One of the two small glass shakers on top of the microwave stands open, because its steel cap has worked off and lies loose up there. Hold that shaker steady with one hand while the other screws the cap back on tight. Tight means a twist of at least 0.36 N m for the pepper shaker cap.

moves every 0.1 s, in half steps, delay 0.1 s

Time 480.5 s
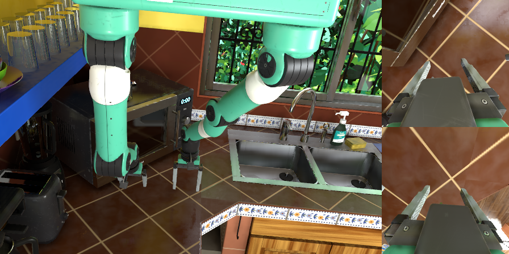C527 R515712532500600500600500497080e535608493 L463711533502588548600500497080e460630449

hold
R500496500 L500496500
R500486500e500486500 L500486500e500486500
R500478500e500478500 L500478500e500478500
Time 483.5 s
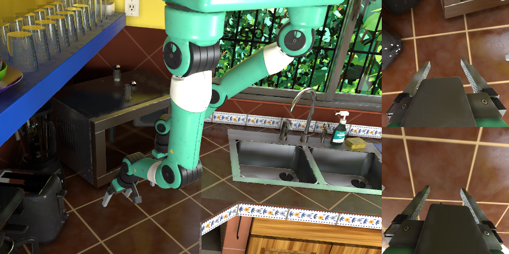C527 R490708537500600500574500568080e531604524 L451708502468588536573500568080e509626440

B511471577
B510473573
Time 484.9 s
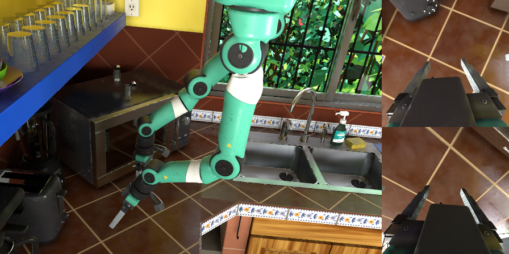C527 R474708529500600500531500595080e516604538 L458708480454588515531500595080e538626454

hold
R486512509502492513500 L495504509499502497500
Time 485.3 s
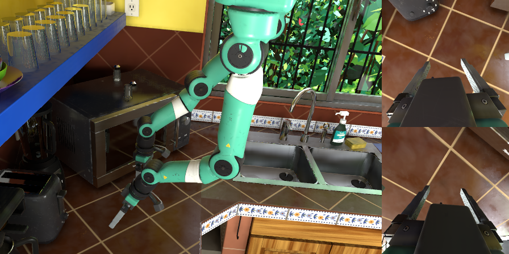C527 R473710530496600501529500596080e517605538 L457708481455588515532500595080e537626454

R448520525517464552500 L482510542496510491500
R444504524521456563500 L479508552496512491500
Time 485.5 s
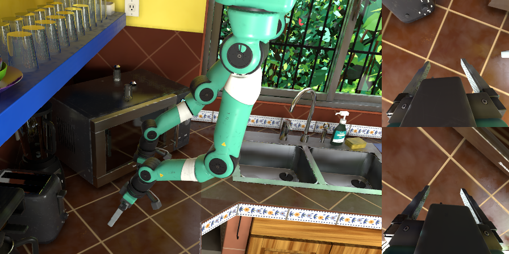C527 R469712533483598504520500598080e522610539 L456709484457589515534500594080e534626455

R446482521521450570500 L479504557496514491500
R454454518524448574500 L480500562495516493500
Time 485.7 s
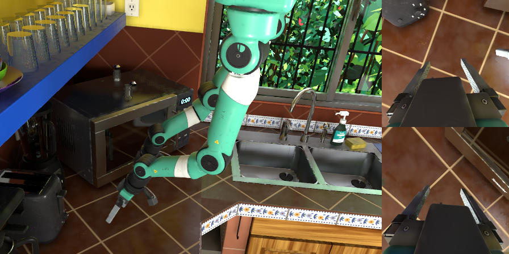C527 R463712535463593506506496600080e530615540 L454710489460590515538501593080e529625458

R459426517528448574500 L479492566495516493500
R472398514531450573500 L481484569496514495500
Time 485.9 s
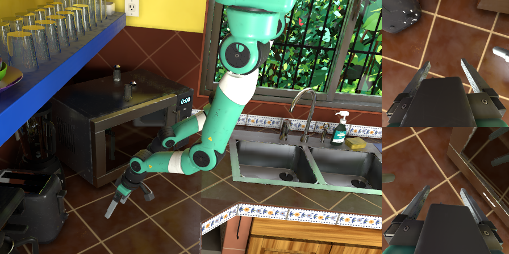C527 R459708537442582505491488599080e541620543 L452710495463592516542502591080e524625461

R481374515536452573500 L483478570498514499500
R494354520538456573500 L486472572499514502500
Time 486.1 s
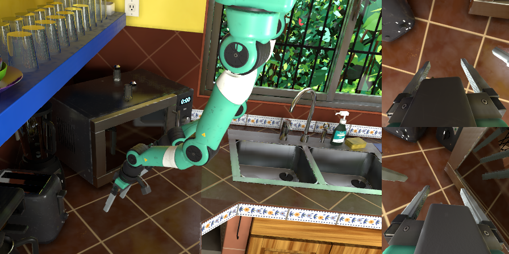C527 R457699538425567502480475595080e551624545 L450708501465592516546502589080e520623464

R501342523544460571500 L486464574502516505500
R506336531547466566500 L487458575505514507500
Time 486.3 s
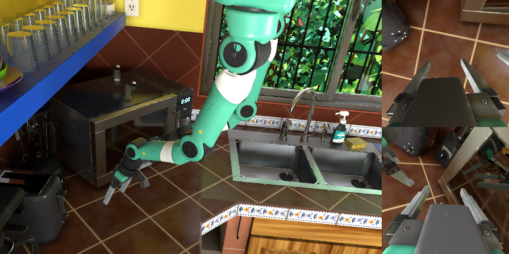C527 R456686539413549498475459588080e561626548 L449705508465592517550503586080e517622467

R511336535551472561500 L491452572506514510500
R514336546556478557500 L492446570509512514500
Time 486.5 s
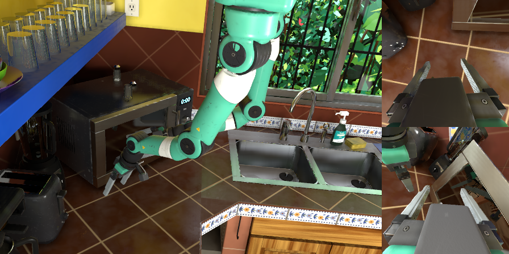C527 R457671542405531495476441577080e569626549 L448701515464591520554503584080e516621469

R516338554562484554500 L495438572509514516500
R515346565571490549500 L499428574513514518500
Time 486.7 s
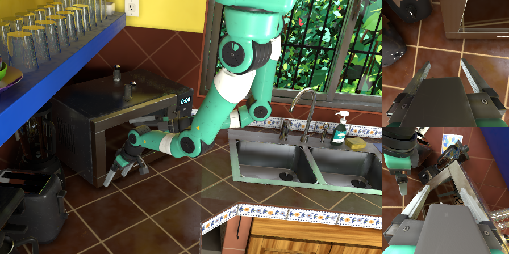C527 R458657546402516492483425564080e575626549 L447696521460589524557503582080e516621471

R513354573578496544500 L502416573516514520500
R508372583584502538500 L505406571520512522500
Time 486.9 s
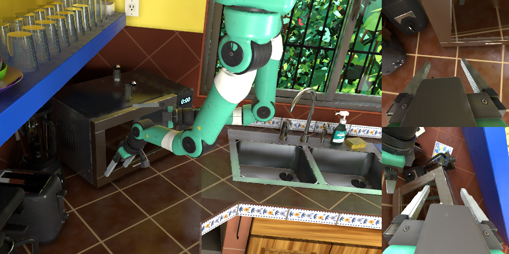C527 R460644551400503491493411545080e579625548 L447689528457585529561504579080e518621471

R504392590587504528500 L512400567523512526500
R496416602590508518500 L517394561524510524500
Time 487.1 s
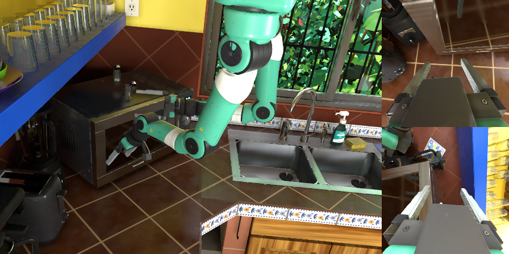C527 R461633559401495491504402520080e580625546 L448681534452580536564503577080e520622470

R491438611590510510500 L520392556524510524500
R483462620591510499500 L523390551524510522500
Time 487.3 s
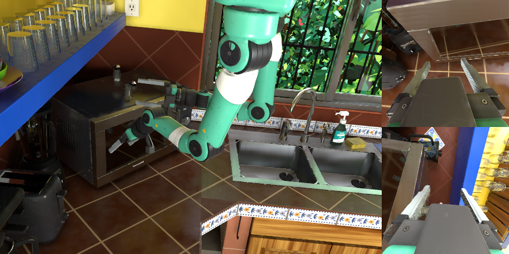C527 R460625568401492492509401491080e577625545 L450671540447573543566503575080e523623469

R480484627590508489500 L525392547524510522500
R475504636587506476500 L523396546524510519500
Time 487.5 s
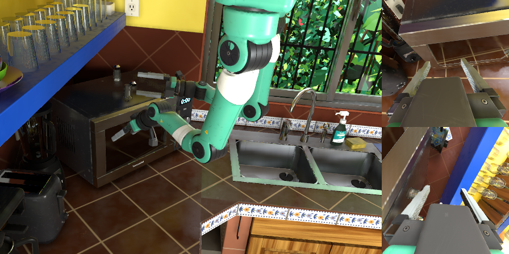C527 R459622579400495493507407463080e571626547 L452661544444566550568502573080e526624468

R472518642583502467500 L520404547522510518500
R468526641580496456500 L517416550519508515500
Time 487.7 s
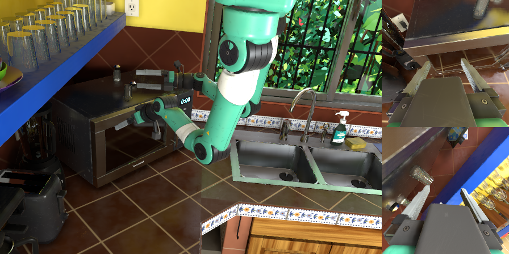C527 R457623591400505494500421439080e565626553 L454651548442559556570501571080e527624467

R467532639575490449500 L515430553516508513500
R466528627568482441500 L506444560511508508500
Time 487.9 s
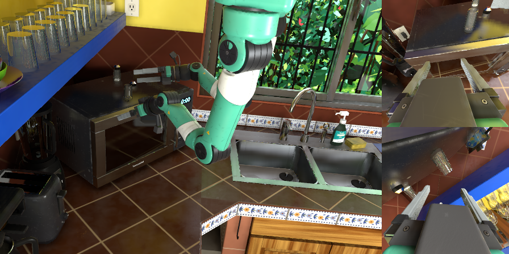C527 R454625604402520495492439421080e557624561 L456644553441553561572500570080e528624467

R467522614562476435500 L502456564508508506500
R469506592555472432500 L496470571504506502500
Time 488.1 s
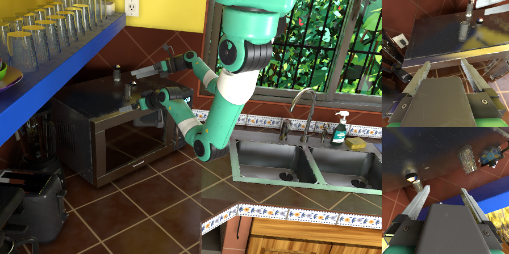C527 R450628616408538495488459409080e549620572 L457639558441549564573500568080e527624469

R475492573547468432500 L494480574502506501500
R483474550538470437500 L494486571498504499500
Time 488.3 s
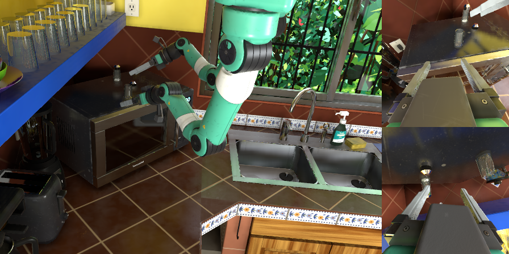C527 R448629624419558495490478403080e540612583 L456636565442548566575500567080e525622474

R490462531531472442500 L494490562498504499500
R497458514523478453500 L496494550496504498500
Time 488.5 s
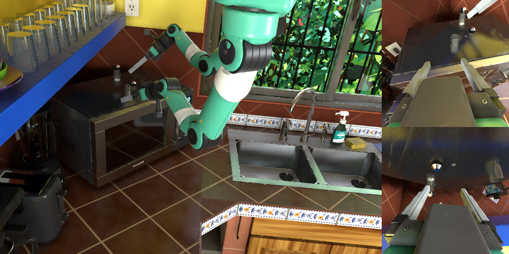C527 R446626628432573495497491400080e530602590 L456635572443548566575500566080e522620479

R502460508517484464500 L497496539
R503474504510492478500 L498496524
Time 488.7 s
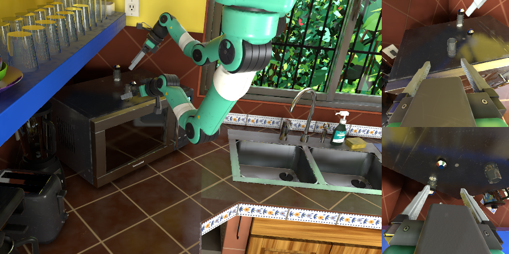C527 R446622630443582496503498400080e523592593 L455635576444549566576500565080e521618483

hold
hold
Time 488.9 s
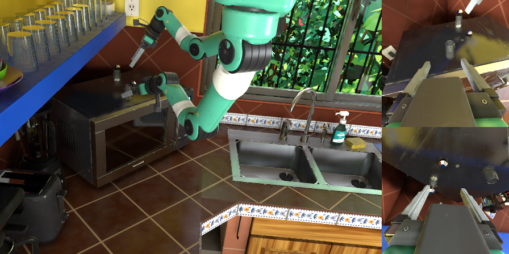C527 R446620630449586497505500400080e520587594 L455634578444549566576500564080e520617486

hold
R500500500
R500504500500500500468 L499502502500500500476
R503524504499498497500 L498510512498502499500
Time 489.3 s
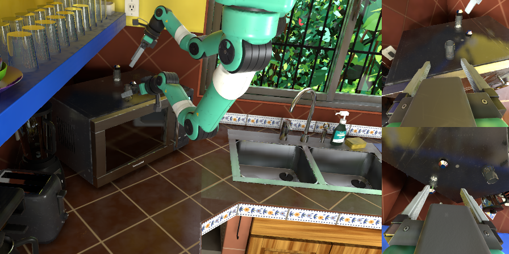C527 R446620630449586498505500400080e519586594 L455634578444549566576500564080e519617486

R502548508498496495500 L493518526497502496500
R502570513500496491500 L492524536496502495500
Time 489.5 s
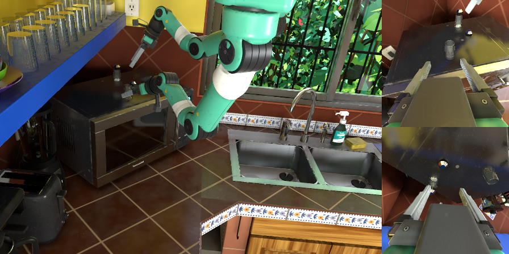C527 R446621630450586497506500400067e519586594 L455635579444550566577500564070e519616486

R501578514500496491500 L493528539494502494500
R503570511502496492500 L493524535
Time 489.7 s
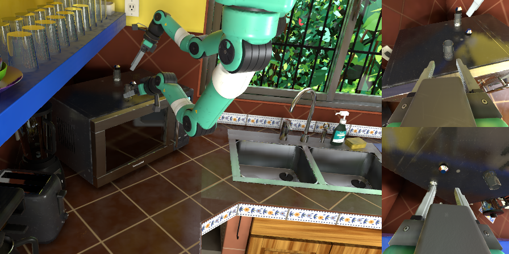C527 R446627631452588496507499400048e519586595 L454637582445551566577500564056e518615489

R504554509501496494500 L495518527497502496500
R502530505 L497510514
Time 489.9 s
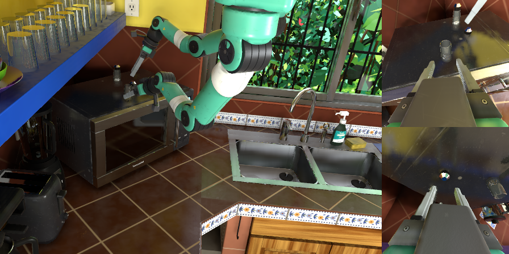C527 R447634632455589495509499400048e519584595 L453639586446553566577500563056e516612492

L499504506498500499500
hold
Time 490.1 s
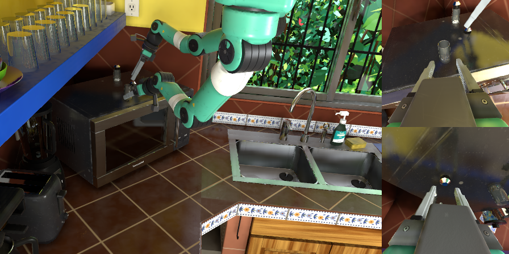C527 R447638633456590495510499400048e518583596 L453641587447554566578500563056e516611494

hold
hold
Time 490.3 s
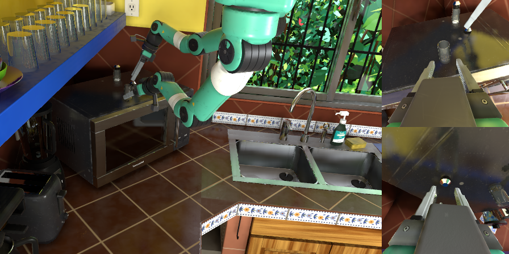C527 R447638633456590495510500400048e518583596 L453641588447554565578500563056e515611494

R497512501500502500500 L491504513
R496524503500504500500 L479508527500502500500
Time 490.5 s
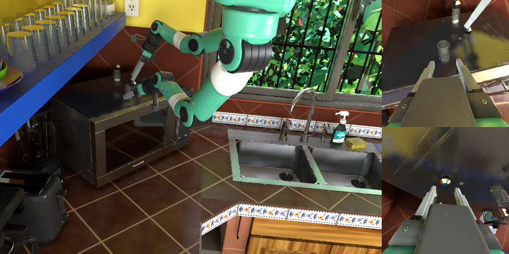C527 R447638633456590495510500400048e518583596 L453641588447554565578500563056e515611494

R496530503 L472510535
R499526502 L473510533
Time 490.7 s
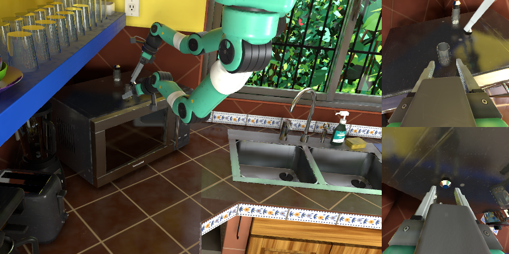C527 R446641633456590496508499400048e518583596 L450642591447554565578500563056e514609496

R499522502 L479508527
R499516502 L482506522
